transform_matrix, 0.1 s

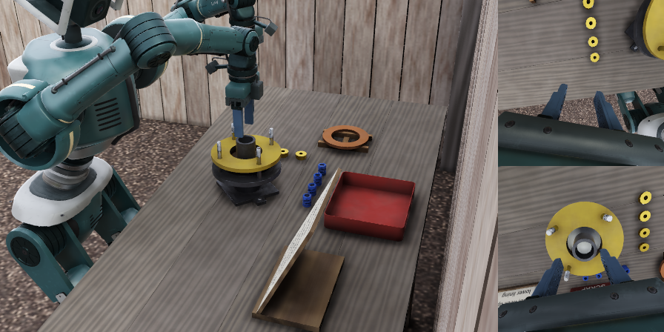R 370 137 183, 0 -1 -100, -1 100 -1, 62. L 285 379 212, 1 0 -100, -38 -93 0, 46. Base. Camera 862 -1167 898, -30 81 -51, 94 33 -3
right matrix: -1.000 -0.007 0.000 0.370 -0.007 1.000 -0.013 0.137 0.000 -0.013 -1.000 0.183; gripper: 0.062
left matrix: 0.926 -0.377 0.007 0.285 -0.377 -0.926 -0.004 0.379 0.009 0.001 -1.000 0.212; gripper: 0.046
base: 0.000 0.000 0.000

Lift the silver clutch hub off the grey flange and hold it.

right matrix: -1.000 -0.005 0.001 0.370 -0.005 1.000 -0.011 0.142 -0.001 -0.011 -1.000 0.181
left matrix: 0.926 -0.378 0.002 0.281 -0.378 -0.926 -0.001 0.383 0.002 0.000 -1.000 0.212
